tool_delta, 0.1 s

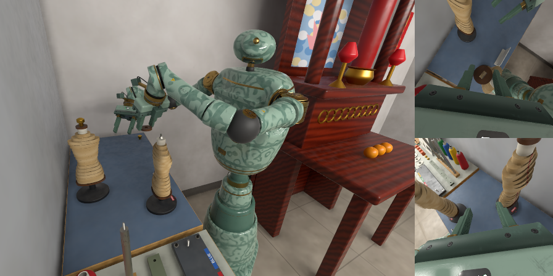R -354 399 881, -7 65 -76, -100 0 9, 54. L -202 295 717, -33 89 31, 67 -1 75, 41. Base. Camera 1485, 3 42 91, 100 -8 0

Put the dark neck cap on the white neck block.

R499500499500500500500 L501501500500500500496 B483471534
